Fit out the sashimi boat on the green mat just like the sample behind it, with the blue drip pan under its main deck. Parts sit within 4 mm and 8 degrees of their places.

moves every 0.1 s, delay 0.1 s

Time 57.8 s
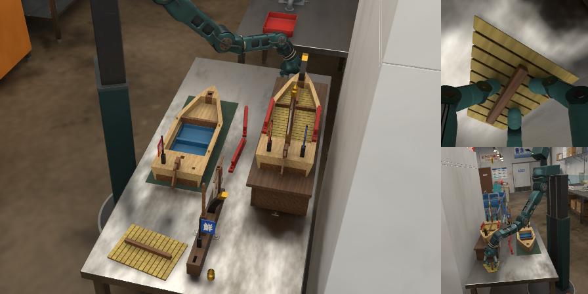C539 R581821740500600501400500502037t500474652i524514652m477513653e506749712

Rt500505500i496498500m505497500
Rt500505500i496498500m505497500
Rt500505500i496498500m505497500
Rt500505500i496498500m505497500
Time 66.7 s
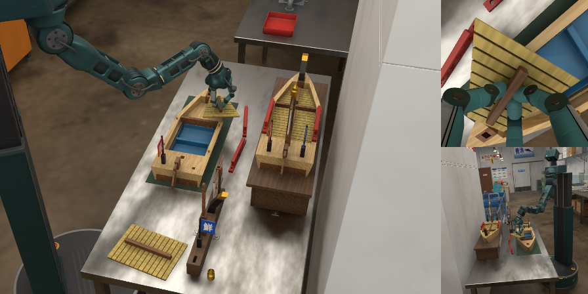C539 R507794661500600501400500494005t500481652i505503651m494503648e433749627

B500500470
R499500502 B500500482
hold
hold
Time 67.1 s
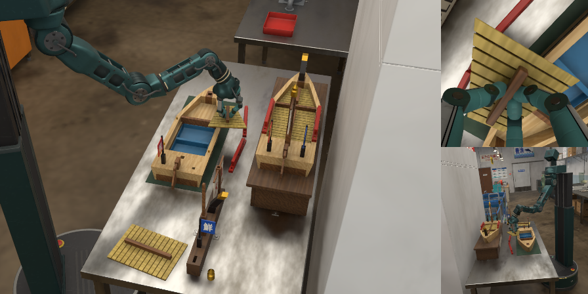C539 R511794650500600501400500502005t500481652i505503651m494503648e435749623

R499500502 B500500500
R494501508500501500500
R488502516500503500500
R481502526500504500500
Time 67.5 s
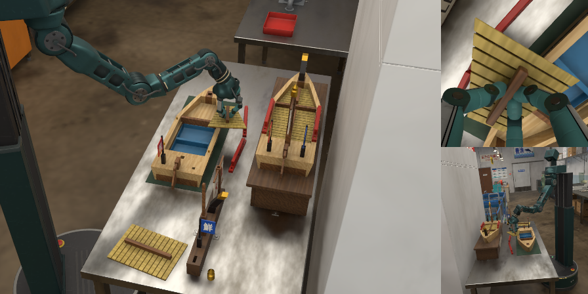C539 R510794652500600501400500503005t500481652i505503651m494503648e435749623

R476503535499506500500
R470506542499507500500
R468508545499507500500
R470510542499507500500
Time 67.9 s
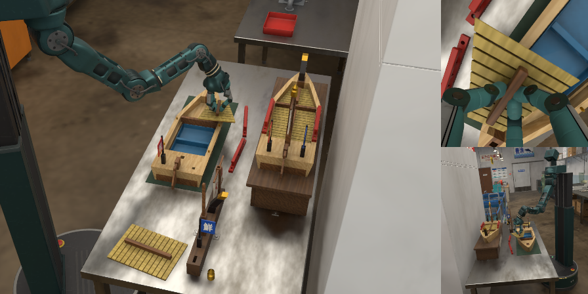C539 R498796668500600500401500512005t500481652i505503651m494503648e428750633

R475510535500507499500
R483513525500506499500
R490513516500504499500
R496508508
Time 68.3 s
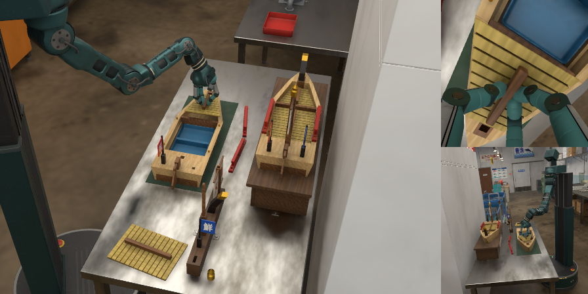C539 R489801680501600499402501521005t500481652i505503651m494503648e424749638

hold
hold
hold
R500500499
hold
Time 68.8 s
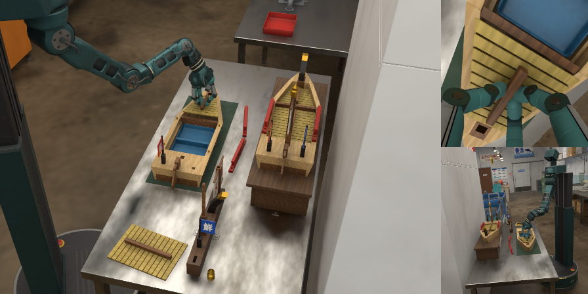C539 R488803682502600499402502522005t500481652i505503651m494503648e424749640

R500503500501501500500
R499506500
R499508499
R500508500
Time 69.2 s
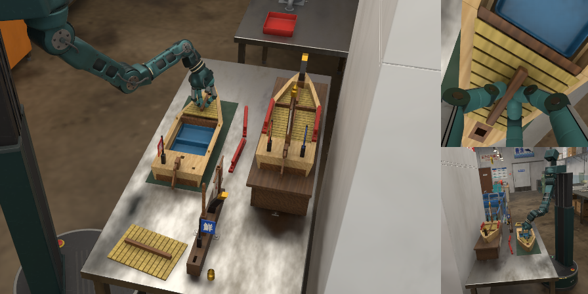C539 R488805682501600500403501523005t500481652i505503651m494503648e423749639

R500508500
R500509500
R500512500
R500513500
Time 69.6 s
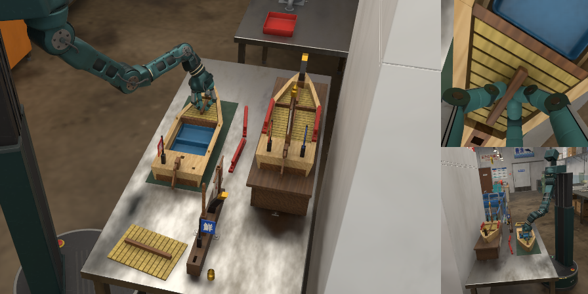C539 R488809682501600500403501523005t500481652i505503651m494503648e423749639

R500509500
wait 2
Rt500525486i474485477m521488483
Rt500509496i490494494m508496495
Rt500499500i501500500m499500500
Rt500499500
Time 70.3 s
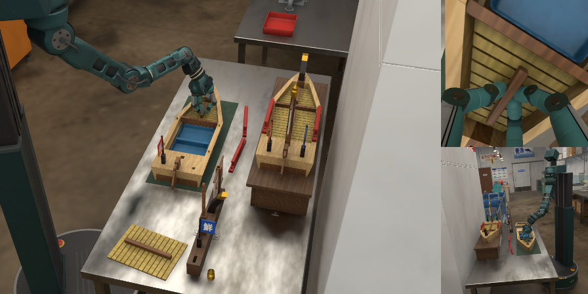C539 R488811682502600500403502523006t500480652i505503651m494503648e423749639

Rt500499500i501501500m499501500
Rt500499500i502501500m498501500
Rt500495500i506504500m494504501
Rt500488500i519511500m485508503
Rt500485499i520512500m484509503
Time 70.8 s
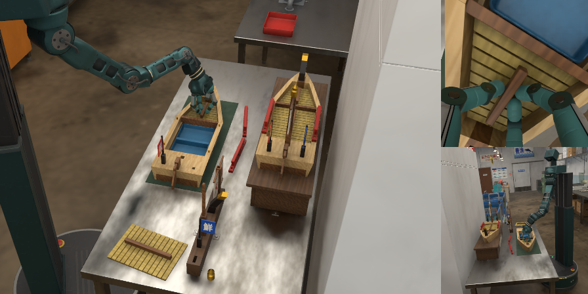C539 R488811682502600500403502523021t500474652i513507652m487507649e423749639

Rt500486499i514508500
Rt500494500i507504501m494504502
Rt500503500i504502501
Rt500507501m498501501
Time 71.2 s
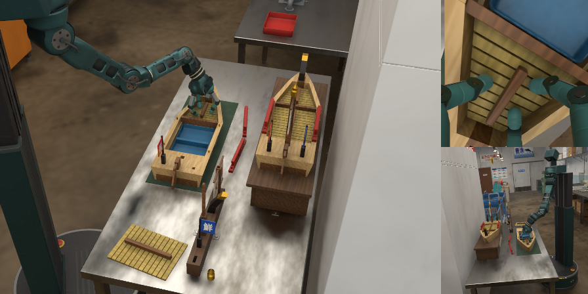C539 R488811682502600500403502523047t500462652i526515652m476514652e424749639

Rt500508500
Ri502501501
Rm498501500
R500499500i501501501
